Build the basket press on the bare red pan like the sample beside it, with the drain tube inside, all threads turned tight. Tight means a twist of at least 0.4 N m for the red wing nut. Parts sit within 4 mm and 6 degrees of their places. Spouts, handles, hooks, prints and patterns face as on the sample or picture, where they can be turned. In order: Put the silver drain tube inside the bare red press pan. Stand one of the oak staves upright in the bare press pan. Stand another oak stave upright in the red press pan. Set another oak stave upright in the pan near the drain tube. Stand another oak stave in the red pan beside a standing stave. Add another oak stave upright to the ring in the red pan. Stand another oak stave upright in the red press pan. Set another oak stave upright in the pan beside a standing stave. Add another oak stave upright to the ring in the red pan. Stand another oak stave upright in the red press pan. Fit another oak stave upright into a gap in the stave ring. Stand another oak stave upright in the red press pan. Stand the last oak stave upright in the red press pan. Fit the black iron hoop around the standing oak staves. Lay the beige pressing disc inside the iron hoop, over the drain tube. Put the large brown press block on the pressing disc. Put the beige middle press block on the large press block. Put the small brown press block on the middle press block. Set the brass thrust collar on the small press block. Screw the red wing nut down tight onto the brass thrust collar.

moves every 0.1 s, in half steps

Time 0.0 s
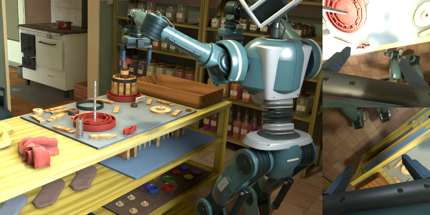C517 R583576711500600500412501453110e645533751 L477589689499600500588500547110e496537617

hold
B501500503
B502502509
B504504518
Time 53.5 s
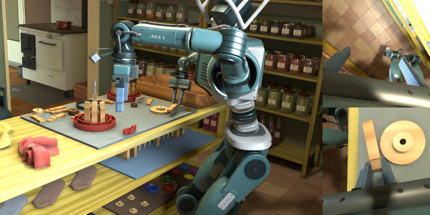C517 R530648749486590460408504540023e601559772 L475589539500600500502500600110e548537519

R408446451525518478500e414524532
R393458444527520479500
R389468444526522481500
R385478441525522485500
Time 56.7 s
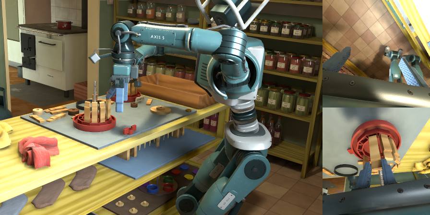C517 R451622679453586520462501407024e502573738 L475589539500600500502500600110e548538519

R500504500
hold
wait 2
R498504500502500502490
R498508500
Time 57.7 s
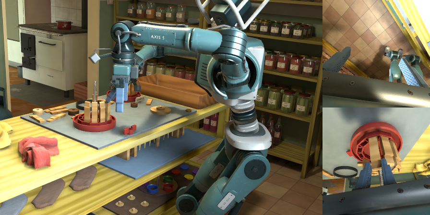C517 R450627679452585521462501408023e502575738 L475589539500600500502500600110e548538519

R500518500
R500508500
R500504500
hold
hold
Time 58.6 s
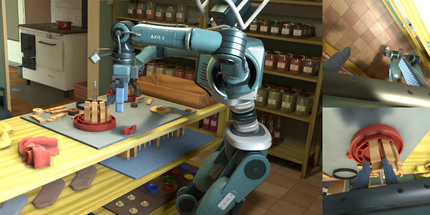C517 R450630679452585521462501408029e502577738 L475589539500600500502500600110e548538519

R502494500
R509488498
R519480506496504499500
R531472520488512498500
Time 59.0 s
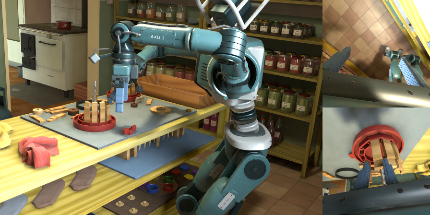C517 R453627680452586520460499408029e502576739 L475589539500600500502500600110e548538519

R542472547479520494511
R551482581471530490500
R552496608467534490500
R550504622467534490500
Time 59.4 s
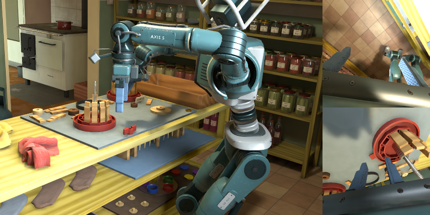C517 R464624699461592510440482422040e517575757 L475589539500600500502500600110e548538519

R547510625472532488500e621494591
R543514626476530487500e624486575
R540518628478528488500
R540520630480528488500
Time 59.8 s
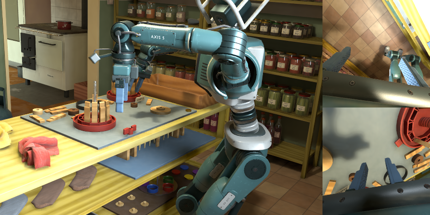C517 R473626723469595500424476439040e545574775 L475589539500600500502500600110e548538519

R538522630480528486500
R536524629480528486500
R534528629482528486500
R536530627483530484500
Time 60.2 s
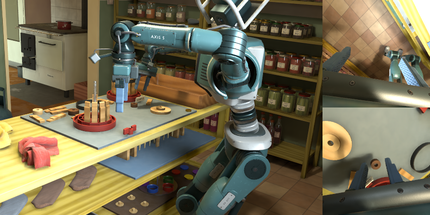C517 R483633756479597490410477464040e565571779 L475589539500600500502500600110e548538519

R537534625483530482500
R535538625483532480500
R534544621484534479500
R533548614482536476500
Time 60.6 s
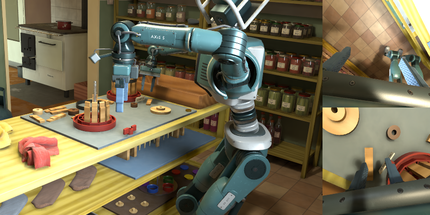C517 R490640779489597481402486487040e569571779 L475589539500600500502500600110e548538519

R530550598484534479500
R523550570489528482500
R515538540494518487500
R505522515499510494500
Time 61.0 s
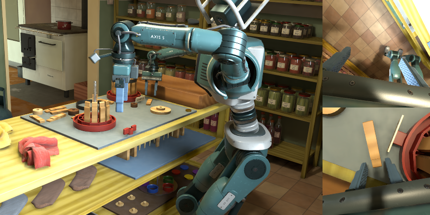C517 R496651795497596472400500510040e561575779 L475589539500600500502500600110e548538519

R501510504
R500504500
R500502500
hold
hold
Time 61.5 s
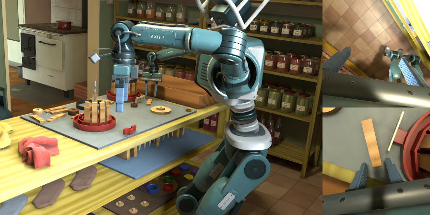C517 R496651795497596472401500511040e561575778 L475589539500600500502500600110e548537519

R500510500
R500520500
R500524498498498500500
R500522500
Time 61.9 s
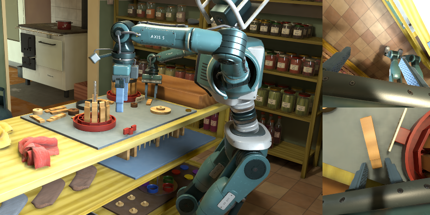C517 R496655795498596472400500510040e560576778 L475589539500600500502500600110e548537519

R500514500
hold
hold
R500500500500500500460
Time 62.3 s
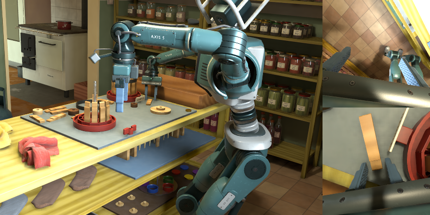C517 R496657795498596471400500510040e559577778 L475589539500600500502500600110e548537519

hold
hold
hold
hold
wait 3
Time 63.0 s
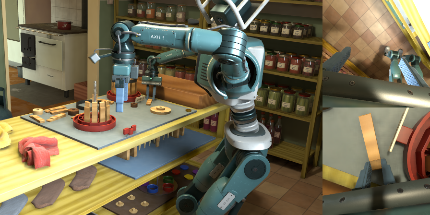C517 R496657795498596471400500510023e559577778 L475589539500600500502500600110e548537519

R500492498500502500509
R505482493502504498500
R518466471507508495500
R527452444510516492500
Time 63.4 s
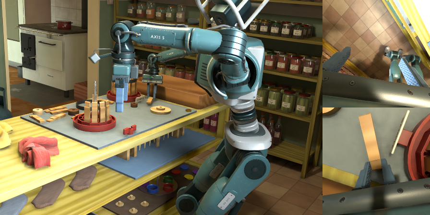C517 R498653792498597474401502513023e563574779 L475589539500600500502500600110e548537519

R531448414512524488509
R527454391515528487500
R512464378517530487500
R497472371517530487500
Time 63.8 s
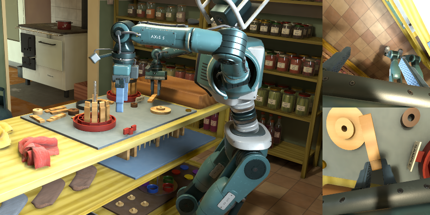C517 R502643770503599487406508534024e573569779 L476589539500600500502500600110e548537519

R481482370517530487500
R466490373518528489500
R450494378518528491500e385528484
R437498384518530493500e366520468
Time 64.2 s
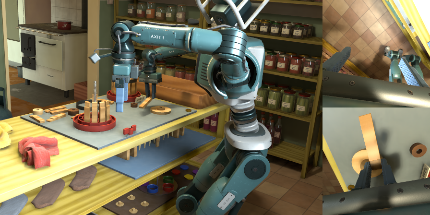C517 R495640743510599500416509554024e555575778 L475589539500600499502501600110e548537519

R423504395519530496500
R414510408519528496500
R417514425515524497500
R426516443513518498500
